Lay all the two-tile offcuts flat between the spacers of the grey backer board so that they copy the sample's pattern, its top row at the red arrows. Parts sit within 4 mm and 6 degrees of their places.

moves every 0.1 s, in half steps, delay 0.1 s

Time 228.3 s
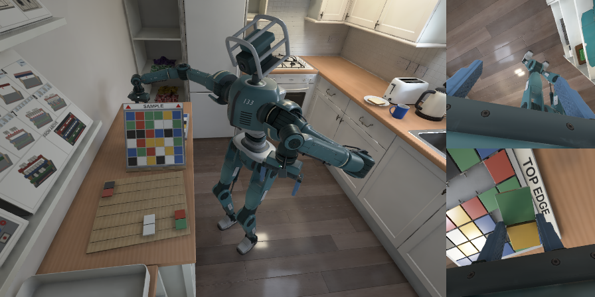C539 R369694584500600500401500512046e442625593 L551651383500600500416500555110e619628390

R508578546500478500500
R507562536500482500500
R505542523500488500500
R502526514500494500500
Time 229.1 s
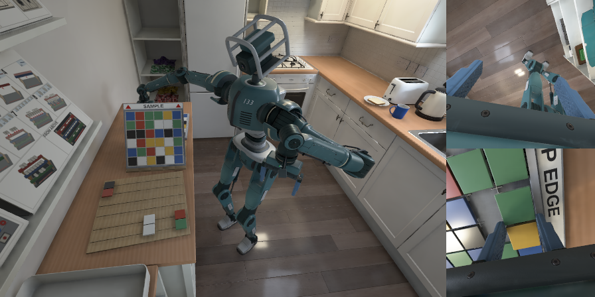C539 R371712594500600500400500494046e441630591 L551651383500600500416500555110e619628390

R499514496
R498526494
R498524494
R499514498
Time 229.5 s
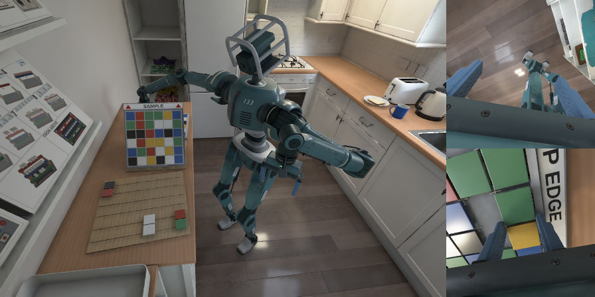C539 R370715593500600500400500494046e440631589 L551651383500600500416500555110e619628390

R502506499
R500502500500498500511
hold
hold
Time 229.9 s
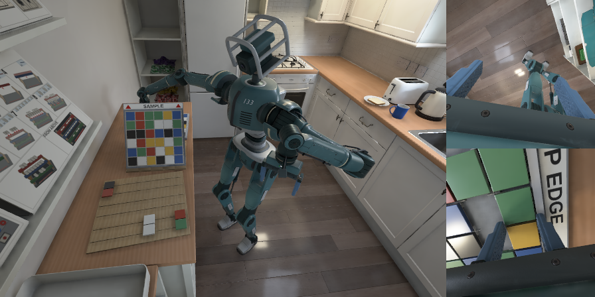C539 R370716593500600500400500494052e439632589 L551651383500600500416500555110e619628390

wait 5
R502500499
hold
R501500502
hold
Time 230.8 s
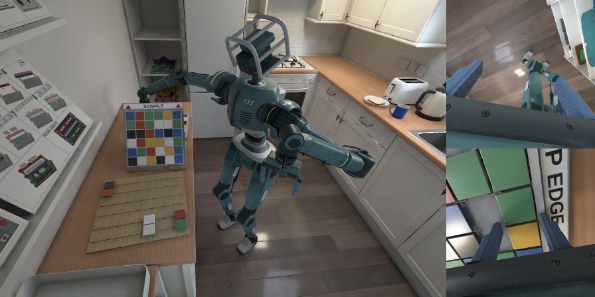C539 R371716593500600500400500494057e439632589 L551651383500600500416500555110e619628390

hold
R499488498
R499474498
R498462501500502500500
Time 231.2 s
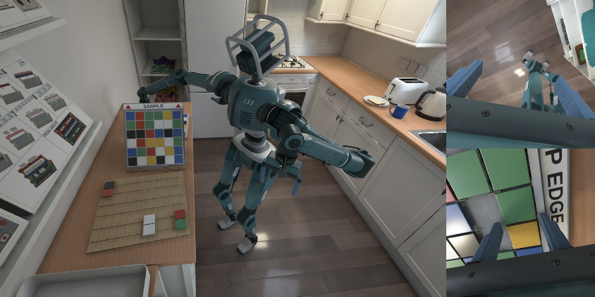C539 R370716593500600500400500493057e439631589 L551651383500600500416500555110e619628390

R496454501
R494438500500504500500
R489422499
R489410499500504500500
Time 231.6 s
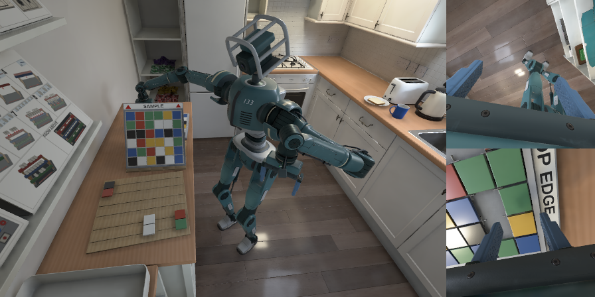C539 R370705593500600500400500495057e441628592 L551651383500600500416500555110e619628390

R489400499500504500500
R490396501502506499500
R489396499502506499500
R491398499500504500500e489474487
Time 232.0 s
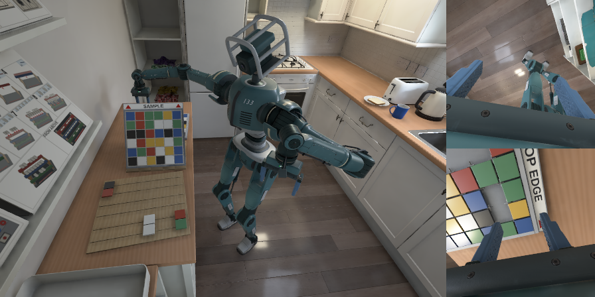C539 R368684593500600500400500498057e442625593 L551651383500600500416500555110e619628390

R493396498500504500500e489468485
R496396499500506500500
R501396497500506500500
R510398497502506499500
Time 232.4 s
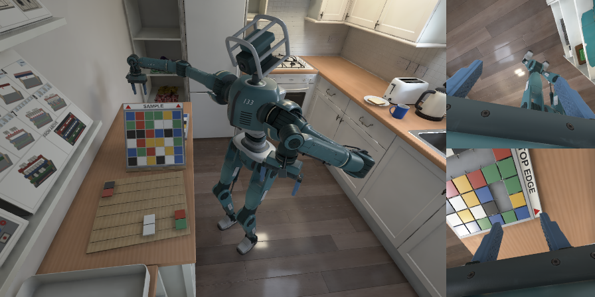C539 R366662593500600500400500502057e440619591 L551651383500600500416500555110e619628390

R516402497502508499500
R520412498500508500500
R519428500499506498500
R513450500501504497500
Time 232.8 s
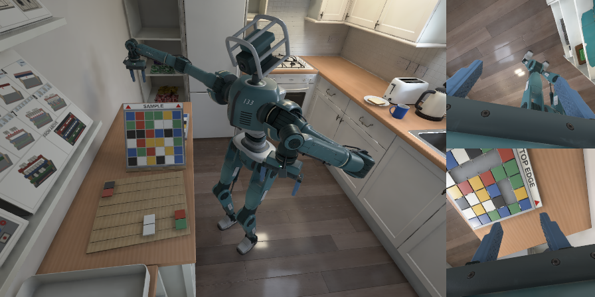C539 R369640593499600500400499507057e440613588 L551651383500600500416500555110e619628390

R508470500
R504486501500502500500
hold
R500500500500500500500
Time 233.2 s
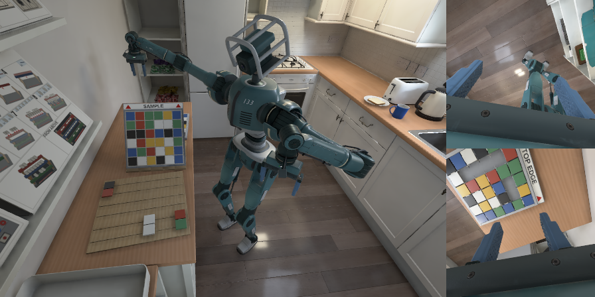C539 R372633593500600500400500510057e439609587 L551651383500600500416500555110e619628390

hold
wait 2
B501502502
B505507510
B511514521
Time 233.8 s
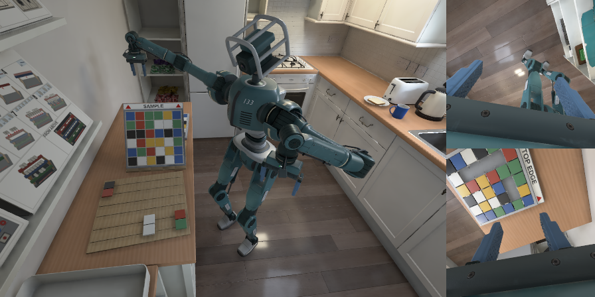C539 R372633593500600500400500510057e439609586 L551651383500600500416500555110e619628390

B517520533
B522526542
B525531548
B526535552
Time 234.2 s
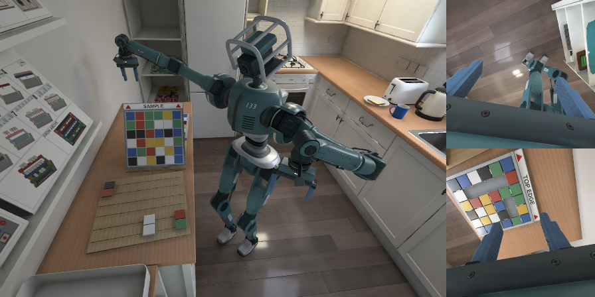C539 R364633566500600500400500500057e432609566 L562651374500600500412500547110e628628387

B527536555
B527535555
B525533552
B523529546
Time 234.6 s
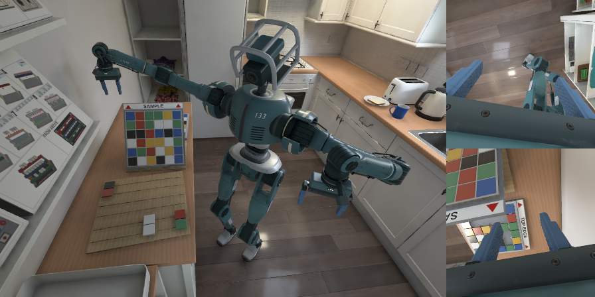C539 R357632517500600500401500484057e424609528 L583651358500600500405500532110e647628383

B519524538
B515518529
B509512519
hold
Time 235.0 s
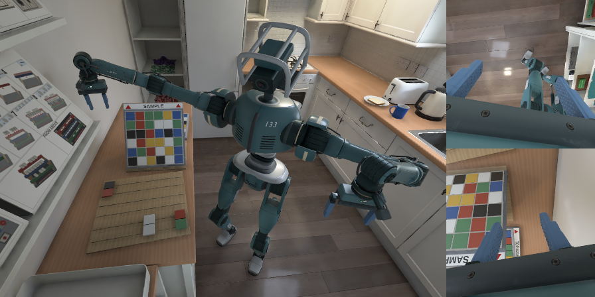C539 R356632480500600500404500473057e422609500 L600651350500600500402500520110e660628382

hold
hold
hold
hold
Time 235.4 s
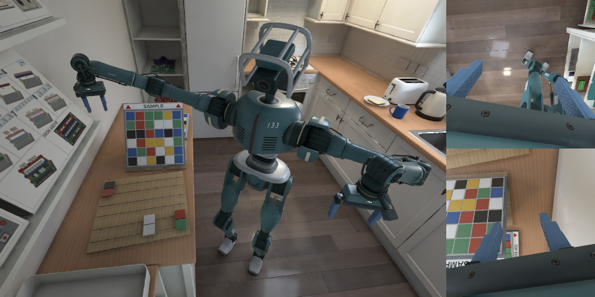C539 R357633478500600500404500472057e422609497 L602651350500600500402500519110e662628382

hold
hold
hold
hold
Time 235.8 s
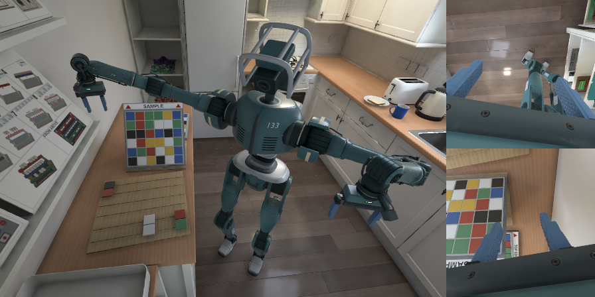C539 R357633477500600500404500472057e422609497 L602651350500600500402500519110e662628382

R497510497500506500500
R494524494500514500500
R493546492500514500500
R493566492500512500500
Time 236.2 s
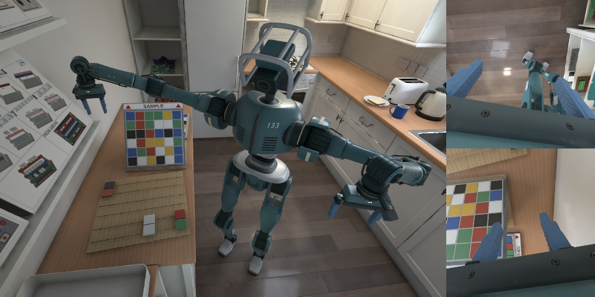C539 R356636476500600500403500478057e422610497 L602651350500600500402500519110e662628382

R497588497500504500500
R499604503500496500500
R502610506500492500500
R502608499498492501500
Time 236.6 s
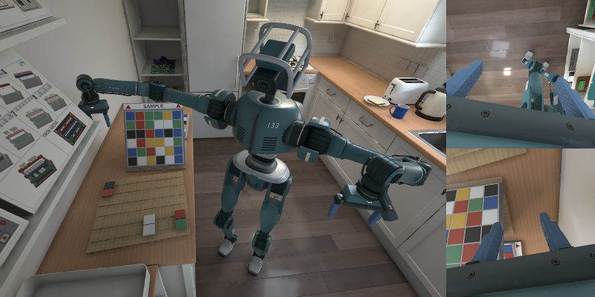C539 R355656475500600501402500479057e422618502 L602651350500600500402500519110e662628382

R502600472498494501500
R502592447498494501500
R501590437
R502594441500498500500
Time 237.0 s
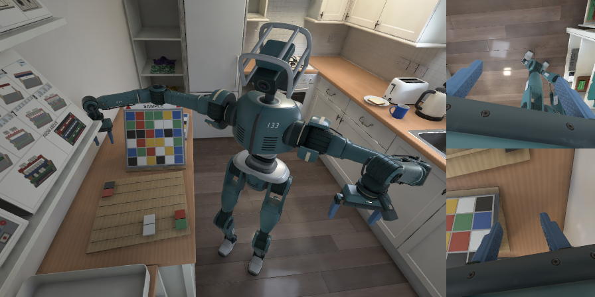C539 R356678468500600500403500474057e422623504 L602651350500600500402500519110e662628382

R502596447
R505596448e488514456
R511584436498502501500e488514449
R518568423498504501500
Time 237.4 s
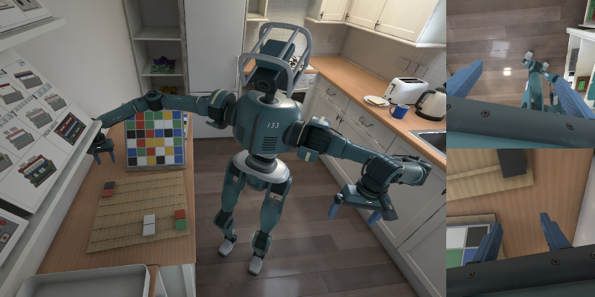C539 R357698456500600501403501474057e420626494 L602651350500600500402500519110e662628382

R522550418
R520536423500504500500
R512526438
R506522452500502500500
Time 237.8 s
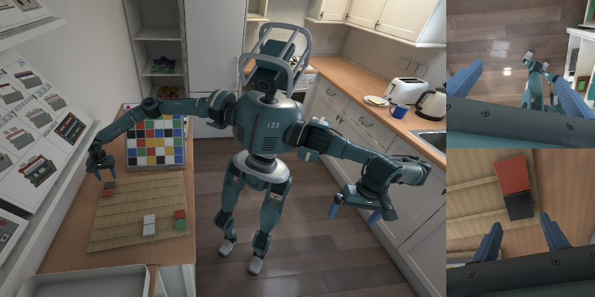C539 R361708439501600500403501477057e418630482 L602651350500600500402500519110e662628382

R502516468
R502510479498502501500
R501504489
hold
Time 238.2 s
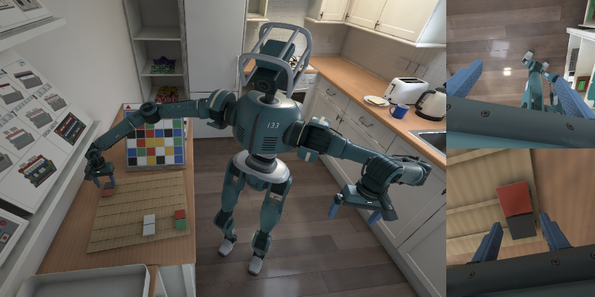C539 R361711433500600500402500478057e418632475 L602651350500600500402500519110e662628382

hold
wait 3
R499500503
hold
hold
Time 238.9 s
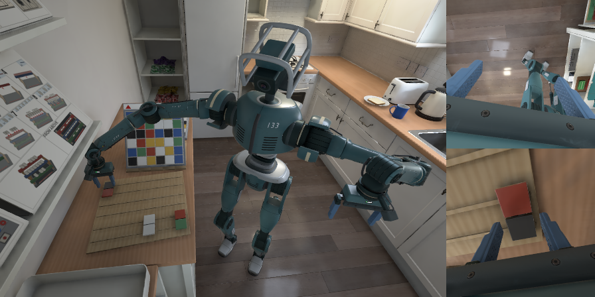C539 R361711433500600500402500479057e418632475 L602651350500600500402500519110e662628382

hold
R503504497
R506510494
R505520494
R501526497
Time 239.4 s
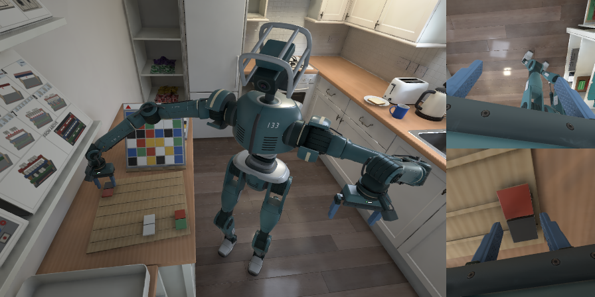C539 R362713432500600500402500478057e418633475 L602651350500600500402500519110e662628382

R500520500
R501512497
hold
R500502500
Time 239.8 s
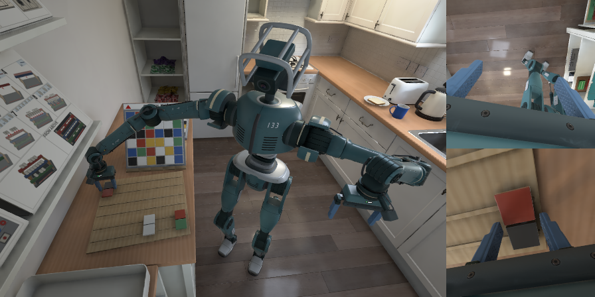C539 R362716432500600500402500478057e418635473 L602651350500600500402500519110e662628382

hold
R501500502500500500481
R500500500
hold
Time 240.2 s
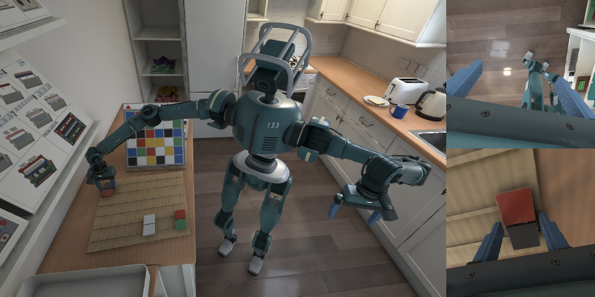C539 R362717432500600500402500478050e418635473 L602651350500600500402500519110e662628382

hold
hold
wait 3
R500486500
R501474504
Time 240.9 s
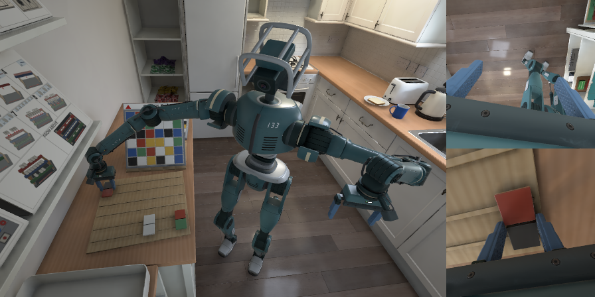C539 R362716432500600500402500478046e418635473 L602651350500600500402500519110e662628382

R503470522500506500500
R504470545500512500500
R491464572500516500500
R478456589502520499500
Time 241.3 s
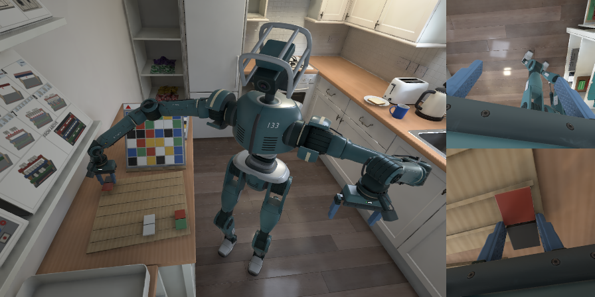C539 R362710438500600500401500484046e418631481 L602651350500600500402500519110e662628382

R469436594502522499500
R468416592500520500500
R480396582500518500500
R492382569501516502500
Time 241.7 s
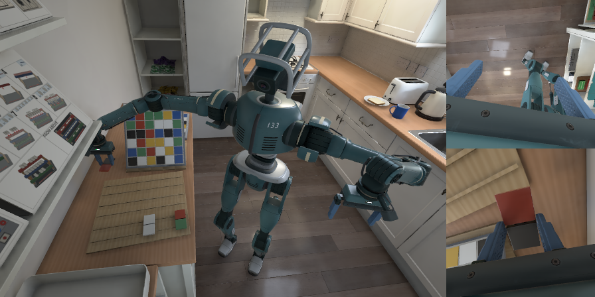C539 R356695458500600500400500499046e419627494 L602651350500600500402500519110e662628382

R502378560503520501500
R508378558502524499500
R507376542
R502370520
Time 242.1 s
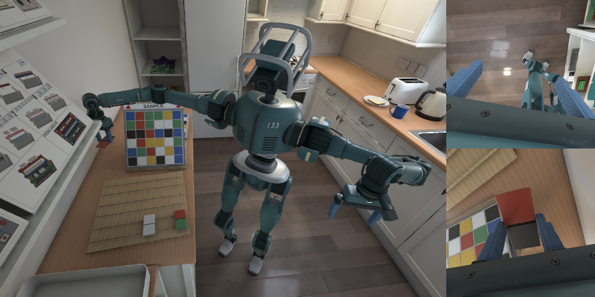C539 R357669472500600500401500514046e423623505 L602651350500600500402500519110e662628382

R499364503e494456466
R500368494502502499500
R506386492502512499500
R513414488502520499500e501458470
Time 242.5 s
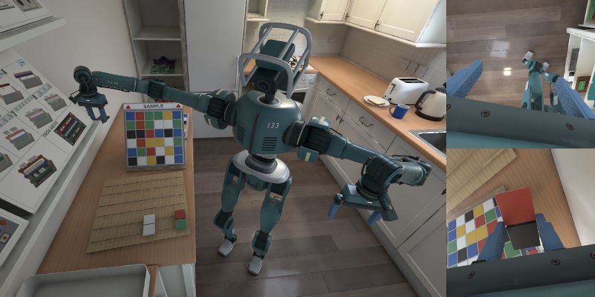C539 R357641473500600500401500516046e422615500 L602651350500600500402500519110e662628382

R513438488502522499500e507458483
R510458491500518500500e508464493
R505476496500512500500e508478498
hold
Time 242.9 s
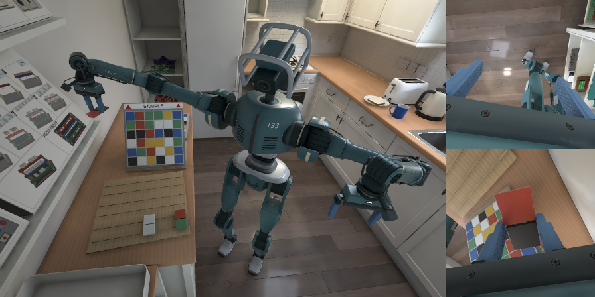C539 R359629471500600500405500530046e422606496 L602651350500600500402500519110e662628382

hold
R499500498
hold
B500500499
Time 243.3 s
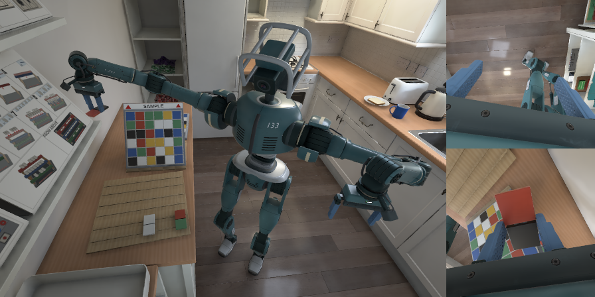C539 R359629471501600500405501531046e423605496 L602651350500600500402500519110e662628382

B501500491
B502500478
B503500463
B504500450
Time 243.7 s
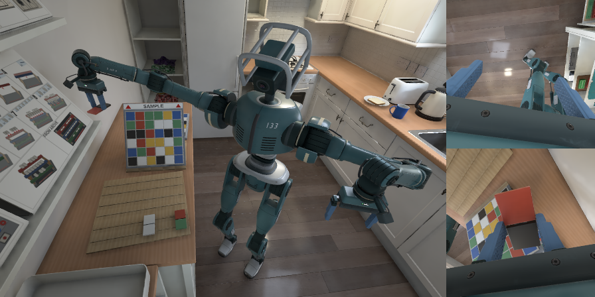C539 R360628479500600500406500535046e424605499 L597651347500600500403500523110e659628378

B504500439
B505500432
B506500428
B506500427
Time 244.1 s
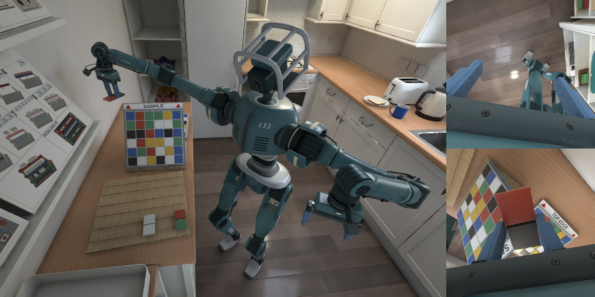C539 R366629513501600500415501552046e432605519 L574651339500600500409500541110e643628359

B505500429
B505500435
B505500444
B504500455
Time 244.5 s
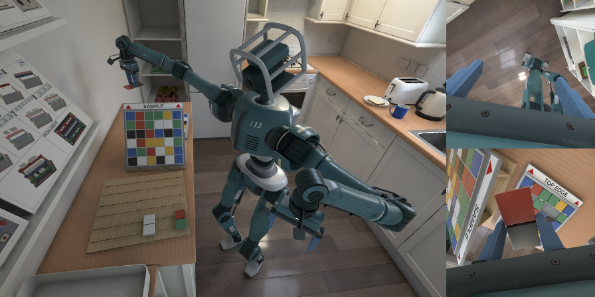C539 R380629548500600500427501569046e446605541 L548651335500600500419500559110e618628340

B502500468
R502498499 B501500482
hold
hold
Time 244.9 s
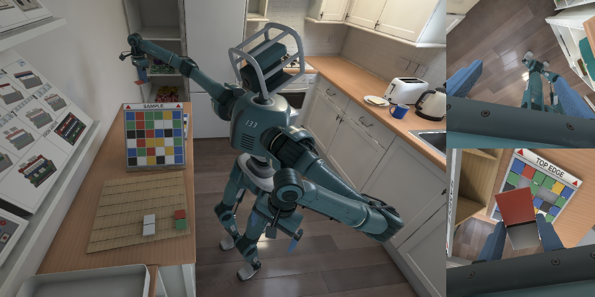C539 R387629561500600500433501574046e454605551 L537651335500600500424500565110e605628333

hold
hold
hold
R497512503500504500500
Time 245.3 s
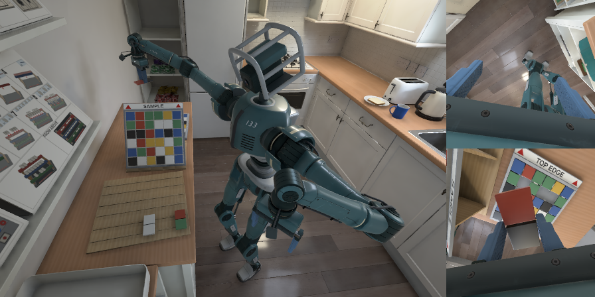C539 R387629561501600500433500574046e454605550 L537651335500600500424500565110e605628333

R492526507500508500500
R487546511500512500500
R481564514500516500500
R483584518500520500500
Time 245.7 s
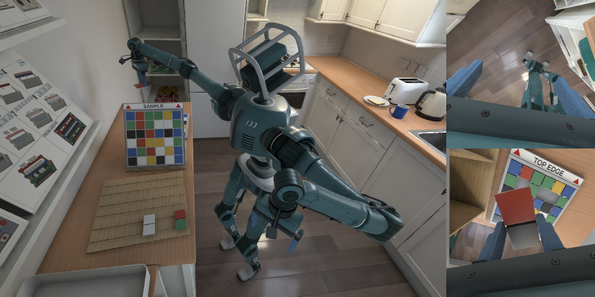C539 R385636562501600500438501579046e454607551 L537651335500600500424500565110e605628333

R487596519501524502500
R501600516501526502500
R512602513501526502500
R521602508501524502500
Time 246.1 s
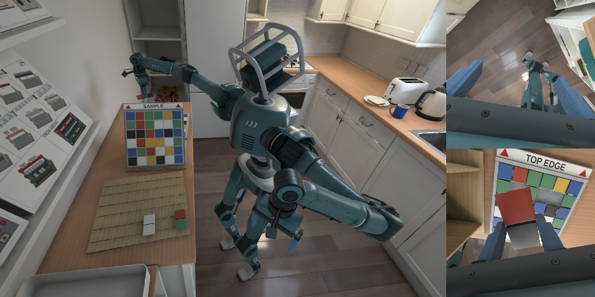C539 R383657566501600500454500589046e455615554 L537651335500600500424500565110e605628333

R525600505501524502500
R526600504500524500500
R528600502498522501500
R524600497499522503500
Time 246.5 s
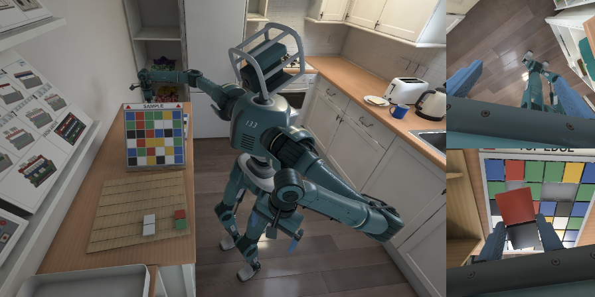C539 R389682566501600500472500596046e464625562 L537651335500600500424500565110e605628333

R519600494501522502500
R512592490500520500500
R505580488500518500500
R499564490500514500500
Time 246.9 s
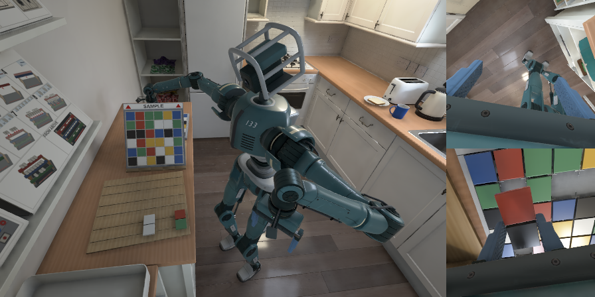C539 R392700565500600500486500599046e465626563 L537651335500600500424500565110e605628333

R498550492500510500500
R498534494500508500500
R498520494
R499510498
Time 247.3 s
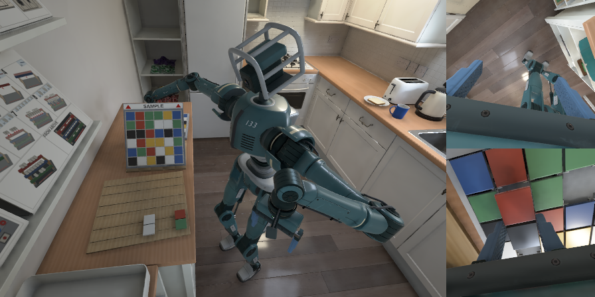C539 R391710563501600500494500600046e461627560 L537651335500600500424500565110e605628333

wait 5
R499498498
hold
R499500498
hold
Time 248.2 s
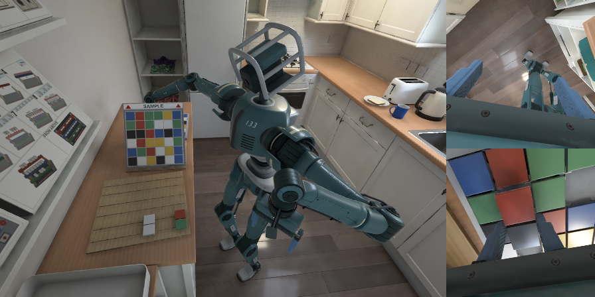C539 R391711563500600500493500600046e460627560 L537651335500600500424500565110e605628333

hold
R501514502500502500500
R501526502
R501524502
R500514500501500502500
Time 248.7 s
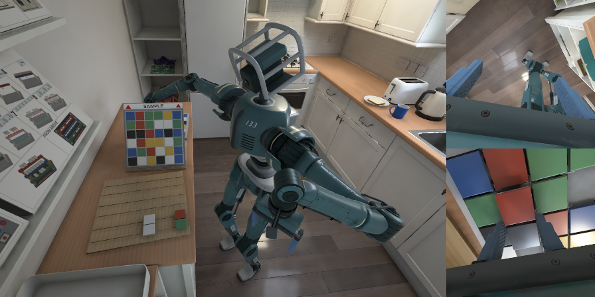C539 R391714563501600500494500600046e459627559 L537651335500600500424500565110e605628333

R500506500
R502504499500500500511
hold
hold
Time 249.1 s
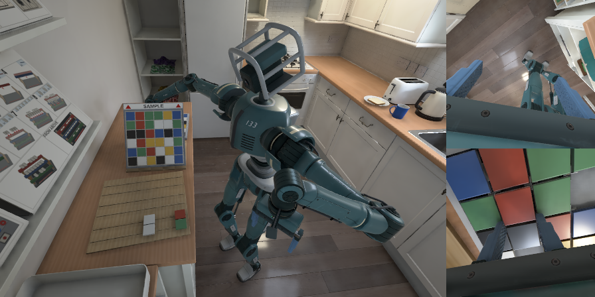C539 R391716563500600500495500600049e458628558 L537651335500600500424500565110e605628333

hold
hold
hold
R500488500
R500474500
